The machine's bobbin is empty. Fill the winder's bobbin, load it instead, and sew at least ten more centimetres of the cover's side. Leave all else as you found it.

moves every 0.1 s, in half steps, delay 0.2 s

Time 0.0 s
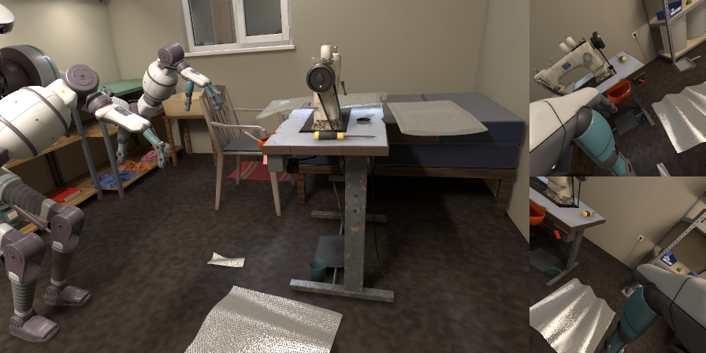C522 R405576486500600500597500474119t521486652i530630654m506630655e308564411 L428568622501600500403501525119t521514652i530370654m506370654e332586682

hold
Lt508495502i500496498m500499500
Lt545468501i502482492m500489498
Lt571431484i504471484m500472494
Lt561402459i506466476m500458485
Lt511397443i506470473m501457476
Lt477426456i504481481m501478485
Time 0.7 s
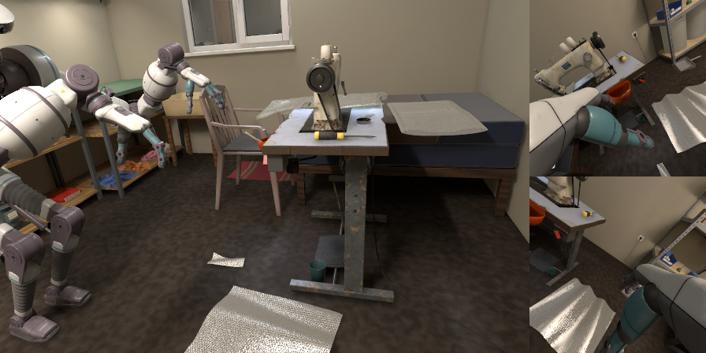C522 R405576486500600500597500474119t521486652i530630654m506630655e308564411 L428568622501600500403501525085t597446636i534343639m506339648e332586682

Lt478466479i501493493m500488489
Lt488491496i499501501m500498497
Lt497510509i491529522m499528518
Lt491527515i489571532m499588522
Lt478543513i492595522m501619480
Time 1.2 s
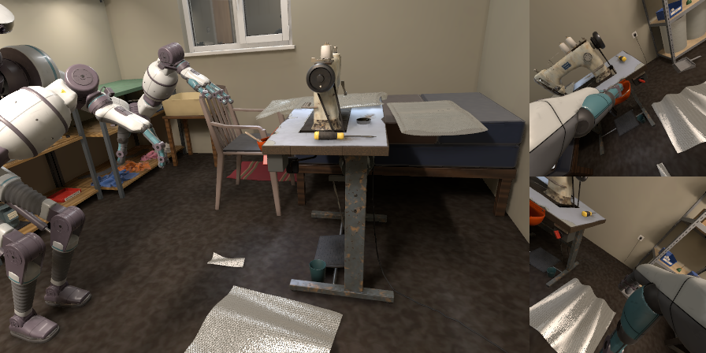C522 R405576486500600500597500474119t521486652i530630654m506630655e308564411 L428567622501600500403501525028t576378597i534337634m506322637e332586682

Lt463552499i497573506m503590446
Lt467541492m502538451
Lt480525494
Lt490507494i500503499m501502492
Lt496502498i500504499m500500494
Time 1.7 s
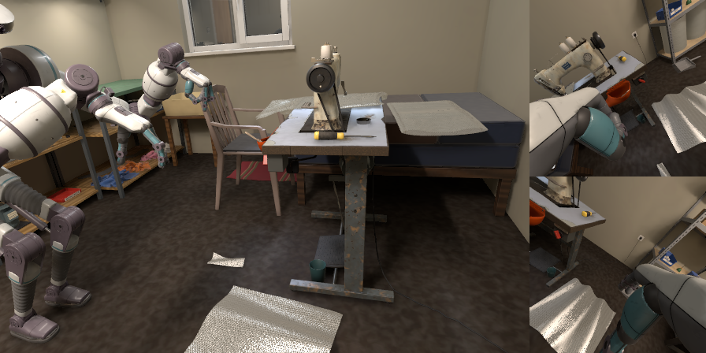C522 R405576486500600500597500474119t521486652i530630654m506630655e308564411 L427567622501600500403501525000t535441604i525433656m508446599e332586682

Rt509505502i500504498m500501500 Lt497503497i500504499
Rt546532501i502518492m500511498 Lt498503498i501504499m500500498
Rt571569484i504529484m500528494 Li501504499
Rt560598459i506534476m500541485
Rt511603443i506530473m501543476
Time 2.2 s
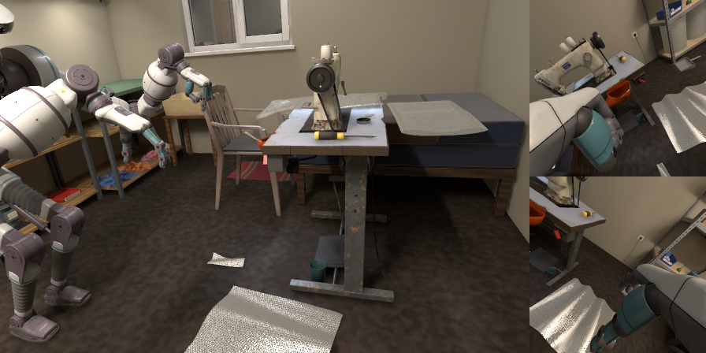C522 R405576486500600500597500474097t586535645i533652643m506652651e308564411 L428567622501600500403501525000t530445600i526439654m508446593e332586682

Rt477574456i504519481m501523484
Rt477534480i501507493m500512489
Rt488509497i499499501m500503497
Rt496490509i491471522m499477515
Rt490473515i489430532m499410522
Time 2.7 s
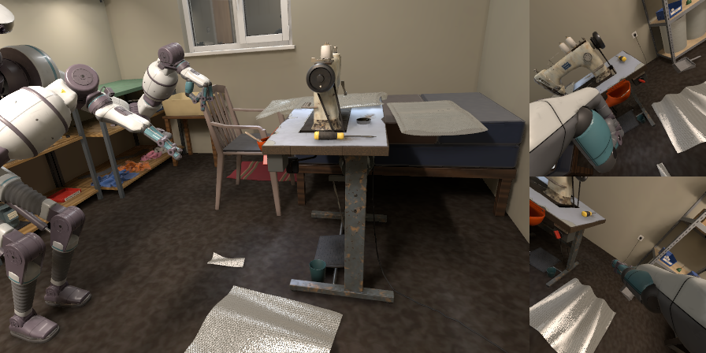C522 R405576486500600500597500474033t578624595i536669629m506685630e308564411 L428567622501600500403501525000t530445600i526439654m508446593e332586682

Rt476457512i492405522m501378480
Rt457453499i498425505m503407444
Rt452451497i501458496m502463447
Rt454451495i500485497
Rt457451489i499492498m501499493
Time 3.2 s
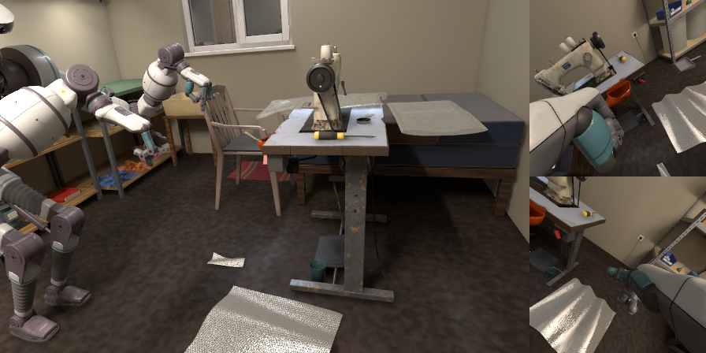C522 R405576486500600500597500474000t575604611i525571657m508555599e308564411 L428567622501600500403501525000t530445600i526439654m508446593e332586682

Rt461454489m500500498
R497488495t462454489i499493498 L504498491495500503500
R492470490t461452487i498494498 L510494476488500505500
R486444480t463453489 L521488454479500509500
R479426475t464453489i497493498 L528484435472500514500
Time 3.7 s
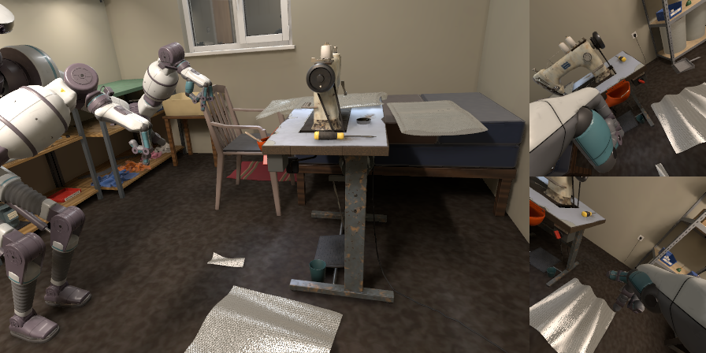C522 R404574485500600500597500474000t574604612i524570656m508555593e308563410 L428567619499600496403500525000t530445600i526439654m508446593e334586681

R474414469t460450489i496495498 L533482424470502515500e556506439
R473414469500500498500t458449495 L534482420467500517500e547490460
R471414468501500496500t457448495i497496499 L535480422467500517500e542490461
R469412466501500494500t457447496i497496499 L535482424465500516500
R468416462500498492500t455445494e474460471 L533484424466500514500
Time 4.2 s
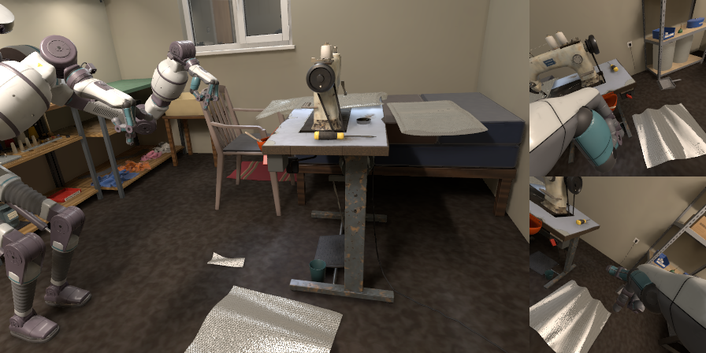C522 R398553478502600500597498474000t581607604i524568656m508555593e306554405 L436562600485595471404493527000t530445600i526439654m508446593e347586668

R471418458499498485500t455445493i497498499e461462464 L533486424466500514500
R472420454499498479500t456446495i498497499 L532484427468500515500
R474418453498498473500t456446494 L529486429467500517500
R477422451495500470500t456446494 L529486429467500517500
R476422453493502470500t454444493 L529490429467500517500
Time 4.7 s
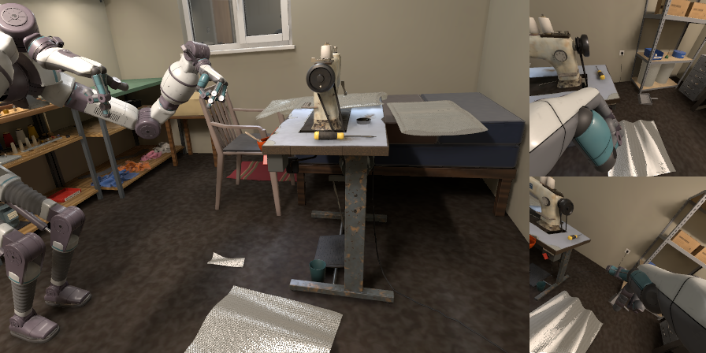C522 R390530466520598499595480476000t582607603i524570656m508555593e296545397 L444557578471577443406487531000t530445600i526439654m508446593e356589651

R474422455491504469500t454444492i499496499 L531488429468500515500
R469420458491506469500t455445494 L529488429466500514500
R464422461489510471500t453444492i499497499e450472476 L530488427466498514500
R461424464488512472500t455445494e456468479 L530488425467498517500
R462432470488512474500t453444492 L527490430472500516500
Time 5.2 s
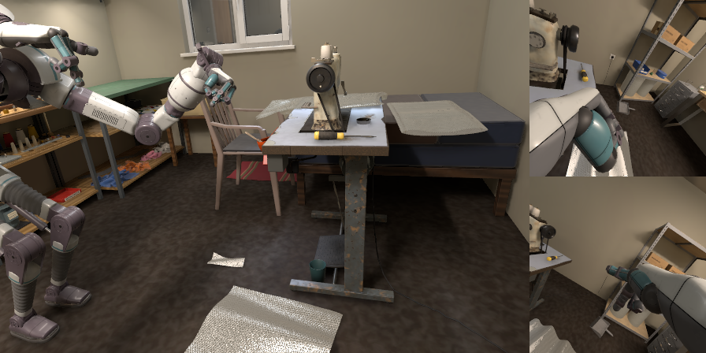C522 R384512455542590490586457474000t582607604i524570656m508555593e283540390 L450553561462555426408484535000t530445600i526439654m508446593e361592634

R466446478491510479500t452443492i500495499 L522492442477500511500
R479468487495506488500t454445493 L515496462484498506500
R491486494497502495500t454445493
Rt454445493i500497499 L500500498
Rt453445493
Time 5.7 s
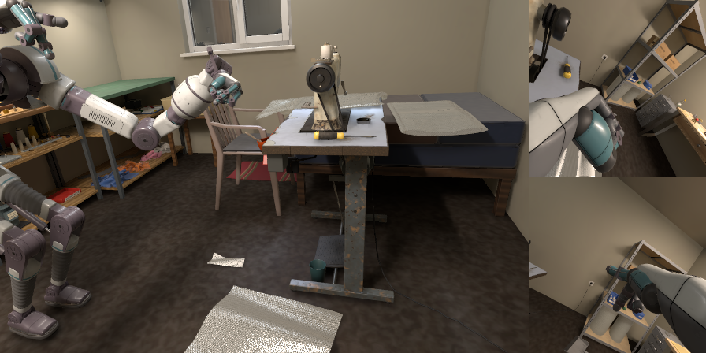C522 R378500450554582481577443472000t582607604i524569656m508555593e276536387 L455550549458538418409482538000t530445600i526439654m508446593e363593622

Rt452443492i500497499
R500500500t452443492i500498500
Rt453445494 B502502501
Rt453444493 B505507504
Rt453445493i501496499 B508512506
Rt451443492 B511516509
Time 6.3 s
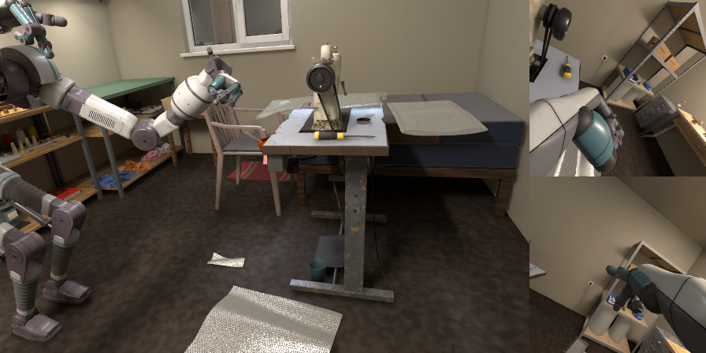C522 R378500450554582481577442472000t581607604i524570656m508555593e278536388 L455550549458538418409482538000t530445600i526439654m508446593e363594623

Rt451443492i501496499 B515520511
Rt452445493i501496499 B518525513
Rt453445493i501496499 B520529515
Rt453445493i500498500 B522532517
Rt451443492 B524534519
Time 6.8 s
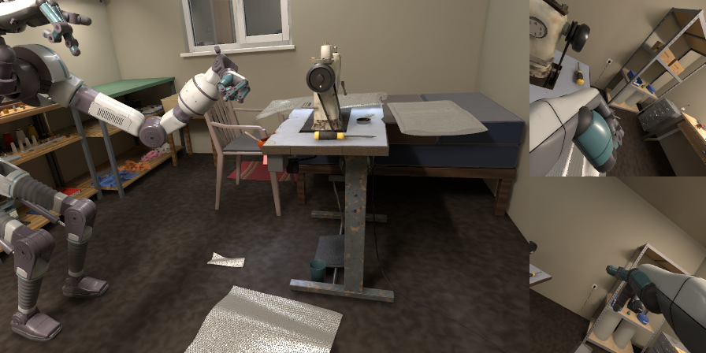C522 R391500463555582483578442475000t581607604i525568656m508555593e294536399 L464550565461538416408482534000t530445600i526439654m508446593e371594637

Rt452444492 B526537520
Rt452444493 B527539521
Rt452444492 B528541521
Rt452445493 B528541522
Rt452445493 B528541522
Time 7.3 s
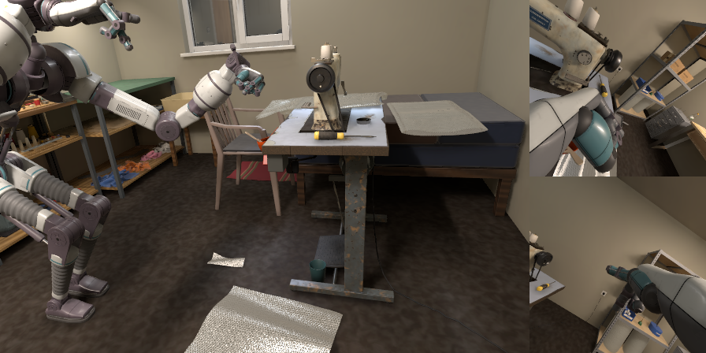C522 R415500490556582487580443481000t582607604i524569656m508555593e323536419 L480550596467538414406482528000t530445600i526439654m508446593e382594662

Rt450443491i501497499 B528541522
Rt452445493 B528540522
Rt452445493 B527539521
Rt452444492i500502500 B526537520
Rt452445493 B524535518
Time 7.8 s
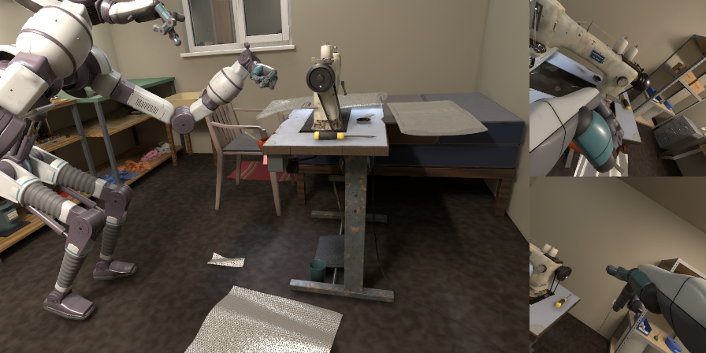C522 R440500524557582491581443488000t582607604i525568656m508555593e352536443 L497551636475538411404482520000t530445600i526439654m508446593e392594690

Rt450443492 B522532517
Rt450443492i501499499 B519528515
Rt455446490i500498499 B517524513
Rt459448486 B514520511
Rt458447487 B512516509
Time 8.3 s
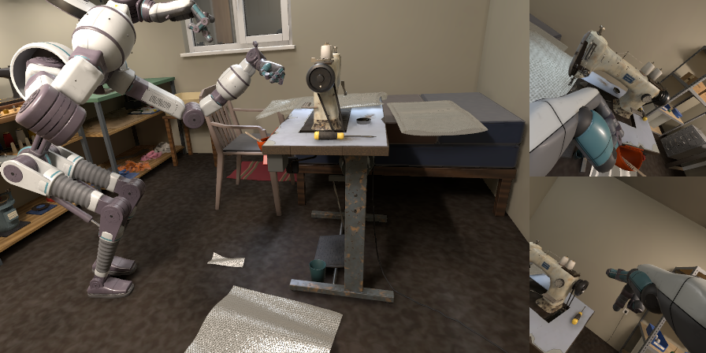C522 R456500549557582495582443492000t577605609i524569656m508555593e373536463 L506551664480538410403482514000t530445600i526439654m508446593e398594712

Rt454444491i499501499 B508511506
Rt454445493 B505506504
Rt454445493 B504503502
Rt454445493 B511503503
Rt452443492 B524507505
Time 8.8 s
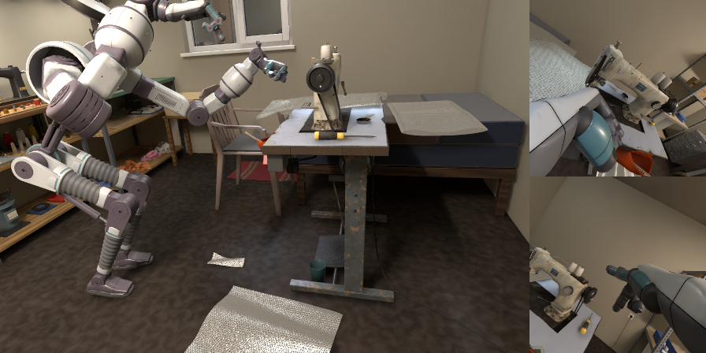C522 R461500558557582496582443494000t582607604i524568656m508555593e380536470 L509551673481538409402482512000t530445600i526439654m508446593e401594720

Rt452443492i499502500 B540511508
Rt453445493 B552514511
Rt453445492 B560516513
Rt453445493i500502500 B562518514
Rt451443492i500502500 B560517513
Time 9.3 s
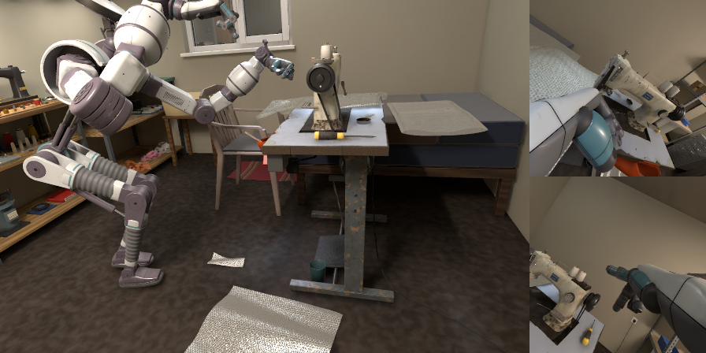C522 R480500567558582497582442496000t582607604i524568656m508555593e404536479 L524550684484538409402482510000t530445600i526440654m508446593e417594729

Rt451443492 B553515512
Rt452445493 B543512510
Rt453445493 B529508506
Rt453445493 B514504503
Rt451443492
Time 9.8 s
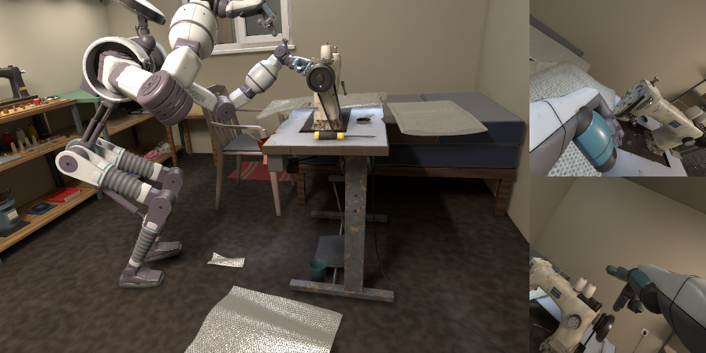C522 R510501583557582500582443499000t582607604i524569656m508555593e435536491 L549551702487538408402482506000t530445600i526440654m508446593e438594741

Rt452444492
Rt452445493
Rt452445492
Rt452445493
Rt452445493
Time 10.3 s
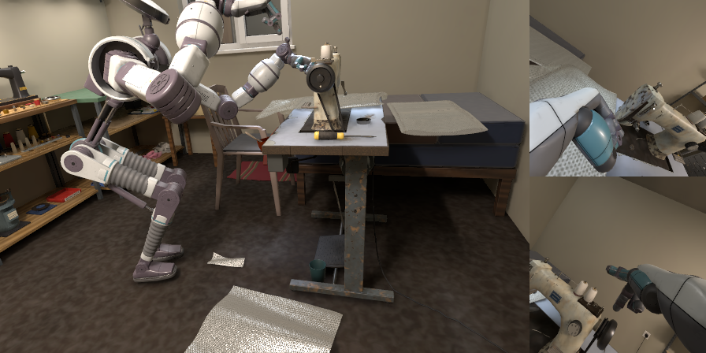C522 R510500584558582500582442500000t582607604i524569656m508555593e435536491 L549550703488538408402482506000t530445600i526440654m508446593e438594741

Rt450443491
Rt452445493
Rt452445493
Rt452445493
R500504500t452445493e510518511 L500504500
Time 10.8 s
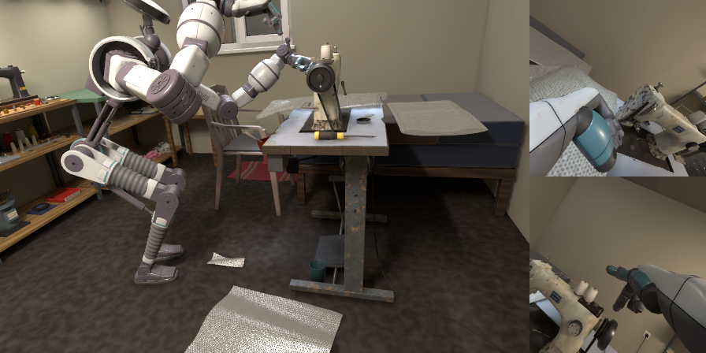C522 R510500584558582500582442500000t582607604i524569656m508555593e435536491 L550550703488538408402482506000t530445600i526440654m508446593e439594741

R502516500t452445493e535568535 L500518500e493512519
R504532501t450443492e556610559 L502534500e490524533
R505538503t450443491i501502500e562620568 L503540503e491530537
R501524502t455446490i500502500e556596565 L502522500e495522530
R496506499t459448485e541558553 L498502501e496504524
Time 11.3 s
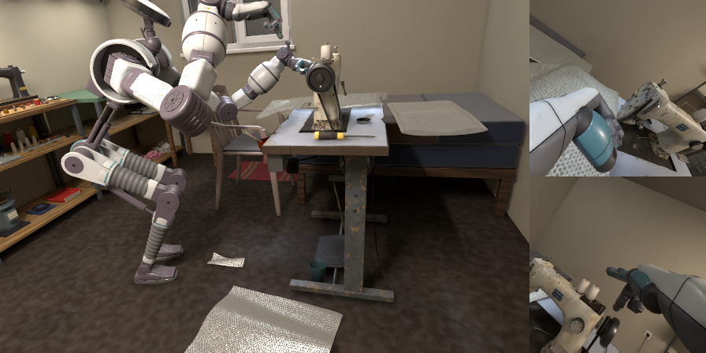C522 R511505584557582501582443500000t576604611i524570656m508555593e444554500 L550556703488538408402482506000t530445600i526440654m508446593e437598746

Rt457446486i499501499e522524530 Le497496514
R496496499t455446492
Rt454446493 L500502498
Rt452444492
Rt452444492
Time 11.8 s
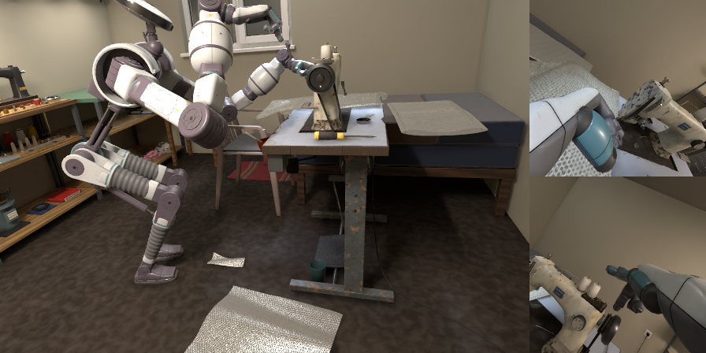C522 R510506584557582500582443500000t582607604i524570656m508555593e449561507 L550556703488538408402482506000t530445600i526440654m508446593e436598750

R506502499t453445493 L515508497500502500500
R513506499t454445493 L533518491500504500500
R525512498t454445493 L557534485500508500500
R534516496t452443492 L575546481500510500500
R538518495t453444492i500501500 L586550477500512500500
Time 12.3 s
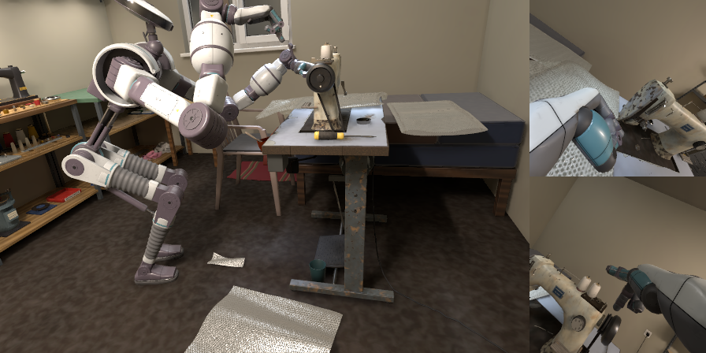C522 R513507584557582500582443500000t582607604i524570656m508555593e449562507 L556560702485538409402482509000t530445600i526440654m508446593e441596747

R536518494500502500500t453445493 L586550477500512500500
R536516494t453445492 L586550477500512500500
R536516496t453445493 L586550477502510500500
R536516496t452445493 L579546472502508499500
R534516496t451443491 L569540463502506499500
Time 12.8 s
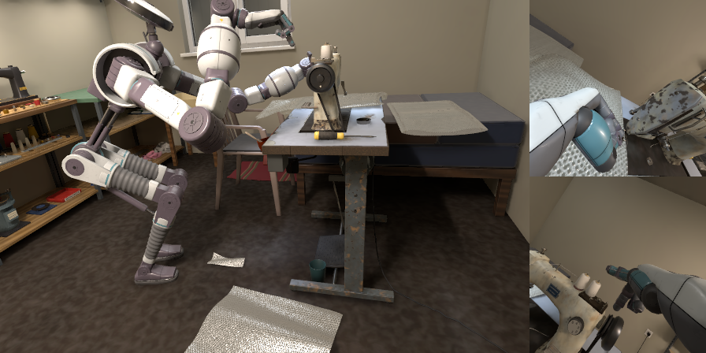C522 R522511583557582499582443499000t582607604i524570656m508555593e448566508 L577572696474537411404482521000t530445600i526440654m508446593e457580735

R528512496t452445493 L551532457502504499500
R523510497t452445493 L534522453
R517506498t452445492 L518514461
R508504500t452445493 L509506480
Rt451443492
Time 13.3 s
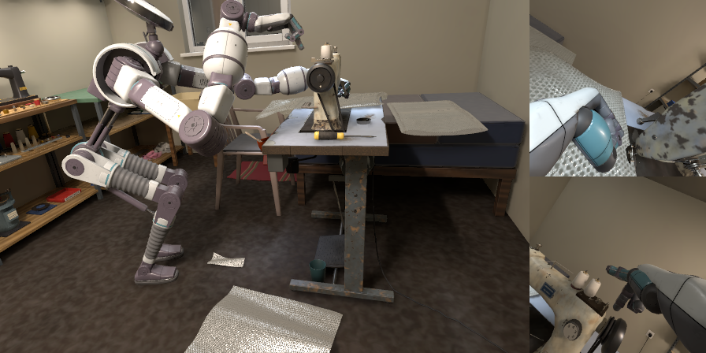C522 R530514582557582499582443499000t581607604i524570656m508555593e447568508 L588579685471537412405482524000t530445600i526440654m508446593e468564724

Rt451443492 L500500500
Rt452445493
Rt452445492
R504500499t452445493 L502498500
R522504495498502500500t450443491 L499492504
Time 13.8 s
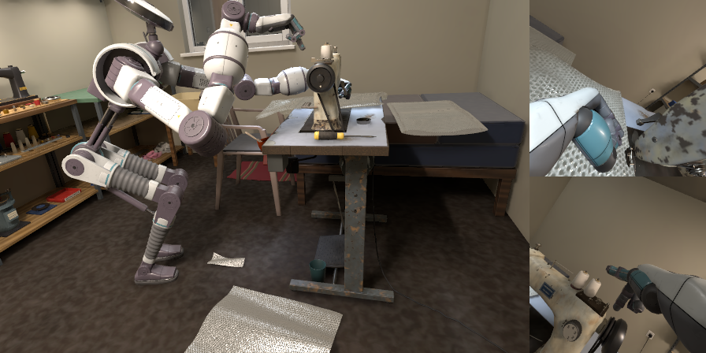C522 R529514582557582499582443499000t581607604i524570656m508555593e447568508 L589580685471538412404482524000t530445600i526440654m508446593e468565724

R541508491t452445493i501501500 L497486503500502500500
R544520490t452445492 L494490490
R533528491500500498500t452445493 L494494472
R520534493t450443492e480516489 L493500459
R514532495t450443491 L493498459
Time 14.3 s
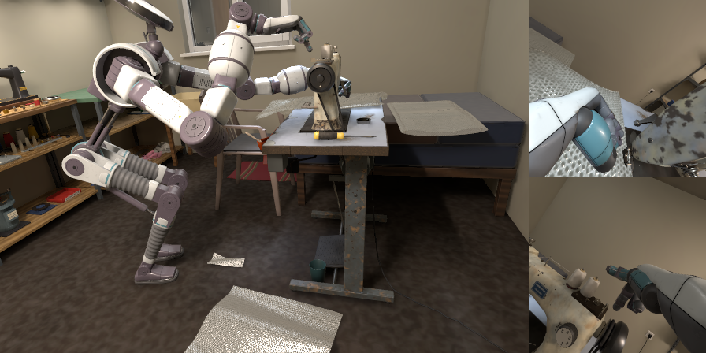C522 R537518580557582498582443499000t581607604i525570656m508555593e447570509 L588578683470538412405482524000t530445600i526440654m508446593e467566724

R509526496t454446490i499501500 L494500466
R509520498t459448486i499501499 L495502476
Rt461449485i499500499 L499500487
Rt461449486
Rt460448487i499500499
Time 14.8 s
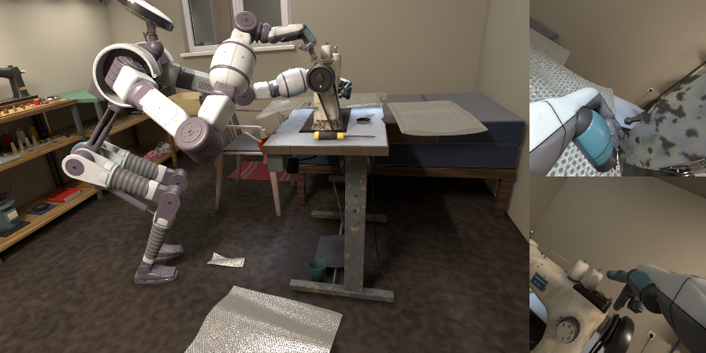C522 R540524579558582498582442499000t579606607i524571657m508555593e444573507 L587577676470538412405482524000t530445600i526440654m508446593e466572721

Rt456446492i498500499
Rt454444492
Rt454445494i499501499 L500500500
Rt455446493 L499500498
Rt454445493 L498500493
Rt453444492 L496500489
Rt452443492 L496500489
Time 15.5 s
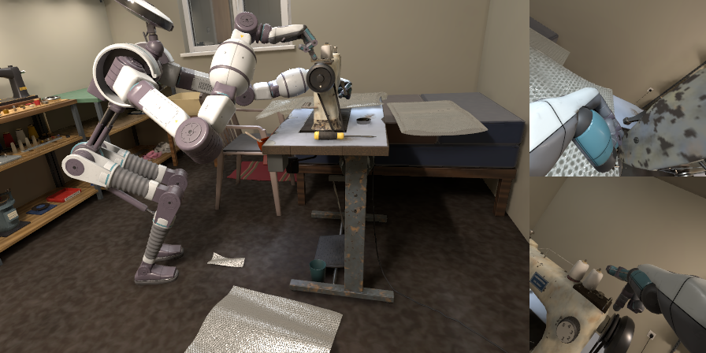C522 R540523579558582498582442499000t582607604i524570656m508555593e444573507 L586577675470538412405482524000t530445600i526440654m508446593e466572721

Rt454445493 L496500489500498502500
Rt453445493 L496500489
Rt453445492 L496500489
Rt453445493i500502500 L496500489
Rt451443492 L500500500
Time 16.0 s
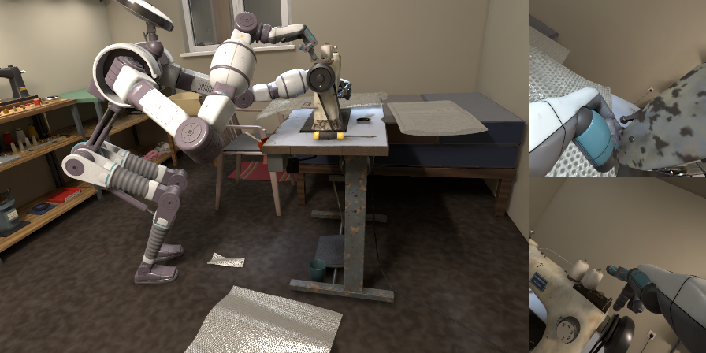C522 R540523579558582498582442499000t582607604i524570656m508555593e444573507 L586577673471537412405481524000t530445600i526440654m508446593e465575721

Rt451443492
Rt453445493
Rt453445492
Rt453445493
Rt451443492
R500500500t451443492 L502498499
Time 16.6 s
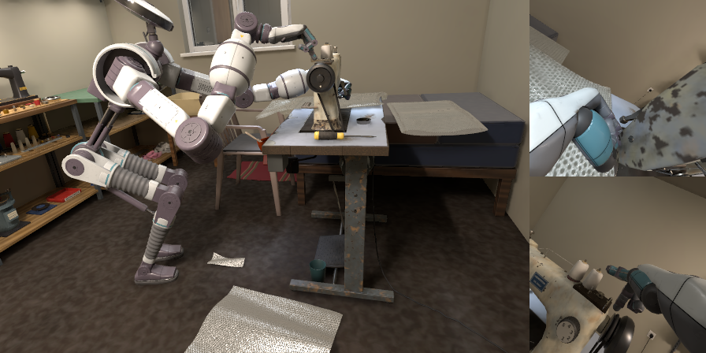C522 R540523579558582498582442499000t582607604i524570656m508555593e444573507 L586577673471537412405481524000t530445600i526440654m508446593e465575720

R501500502t452445493 L506494499
R501500506t453445493 L513488497500500498500
R502500509t453445493 L517482496
R502500509t451443492 L522482495500496498500
R502500509t452444492 L522482493500490500500
R502500509t452445493 L523482491500484500500
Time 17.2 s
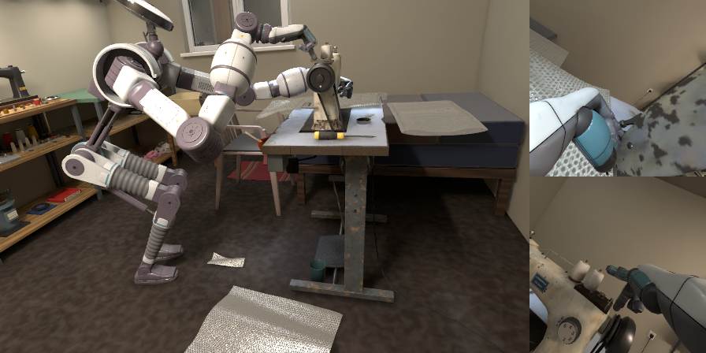C522 R540523581558582498582442499000t581607604i524570656m508555593e445573509 L589574672472538412404482523000t530446600i526442653m508446593e467569719

R504500511t452445492 L523482489502476500500i499497501
R504502509t452445493 L521480489500474498500i499496501
R502502509t452445493i501501500 L517478488500474498500
R502502511t450443491i501500499 L517480488500480500500
R503502513t452445493i501498500 L517478490500486500500i499497501
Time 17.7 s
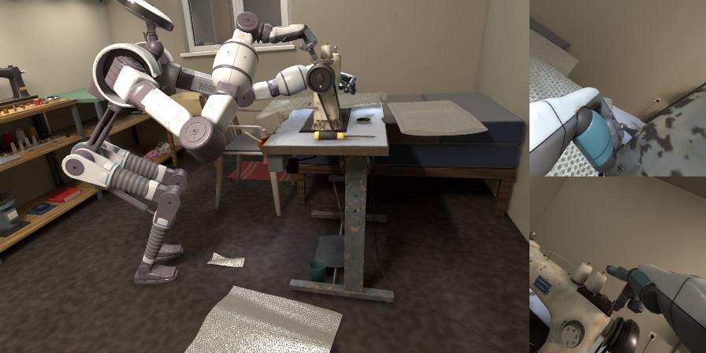C522 R541523583558582498581442498000t581607604i524570656m508555593e446573510 L594570670486538409402482508000t530446600i526441653m508446593e465576719

R505502515t452445493i501497499 L516476492
R504502519t452445493i502495499 L516472494500500500500
R503502521t452445493i502493498 L514474495
R503504521501496502500t452445493i502492498 L508478500500502500500t500499500i500501500
R504502511t450443492i501495499 L505488503500502500500i500502499
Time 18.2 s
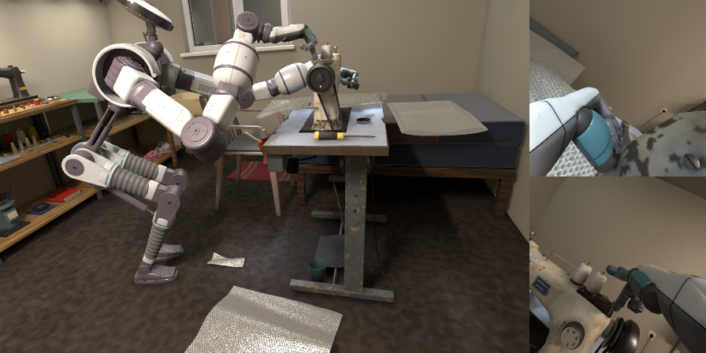C522 R541523584558581498581442498000t581607604i525569656m508555593e448573512 L598564668492538408402482501000t530445600i525438654m508446593e467572717

R500498502500500500500t450443491i500502500 Li500503499
Rt455446490i499502500
Rt459448486i499499499 Lt500501500i500503499
R500500500t457446486i499497498 Li500502499
R499498498t455446492i499496498 L499494498i500502499
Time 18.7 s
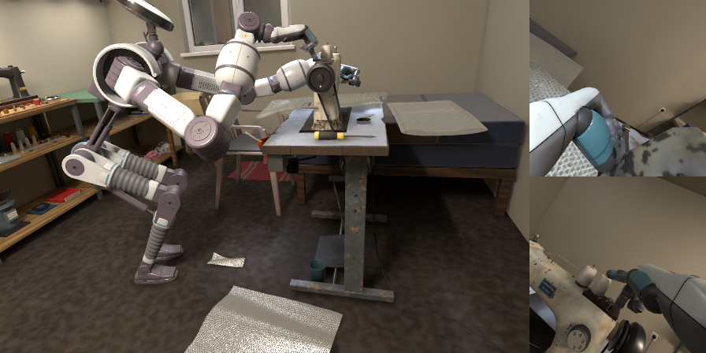C522 R542524587557582499582443498000t579606607i524568656m508555593e449573513 L599562669491538408402482502000t530445600i526439654m508446593e467570718

R483488492t454446493i500495498 L503496513i501503499
R462476485t452444492i499500499 L511498533500498500500i500502499
R437468479502502500500t452444492i499502500 L517504559i500502499
R423468471504504501500t453445493i499503500e477482466 L517510574500496500500i500501500
R433478445510512500500t453445493e463488456 L488510567i500501500
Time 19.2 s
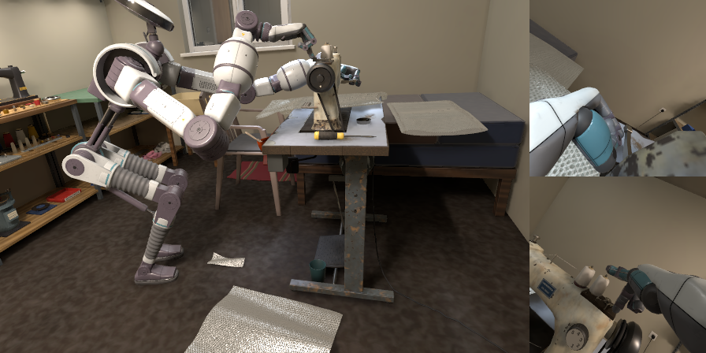C522 R537521584558582499582442498000t582607604i525565655m508555593e447572510 L601562673492538408402482501000t530446600i526442653m508446593e469566719

R454492415516522500500t453445493e448500451 L450506548503496503500i500499500
R476510395521526499500t451443492i500502500 L422504533505496505500
R489524392523528497500t453444492i500502500 L413498529502496507500i500498501
R498540395524530493500t453445493 L409498528502496507500
R507554403523530491500t453445492 L410498526502494507500e438566555
